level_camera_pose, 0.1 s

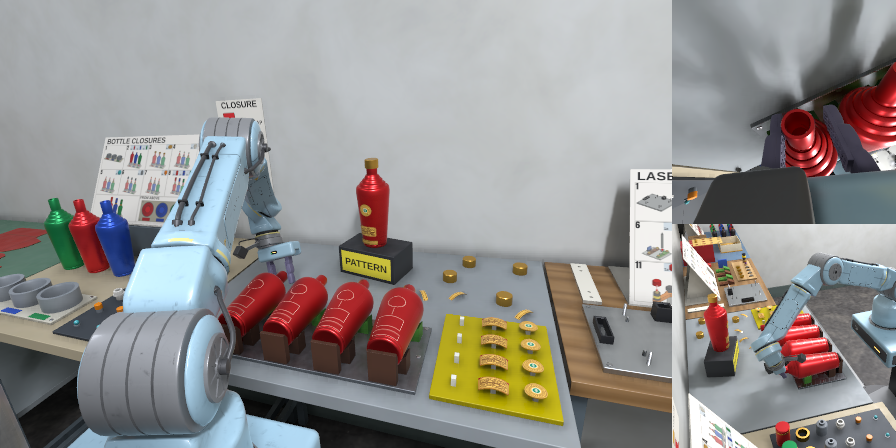R -183 459 890, 14 90 -42, 89 -30 -34, 39. Base. Camera 500, -3 34 94, 100 8 0
R454615472514590458589470466039 B500500500

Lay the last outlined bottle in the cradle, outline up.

R453614473
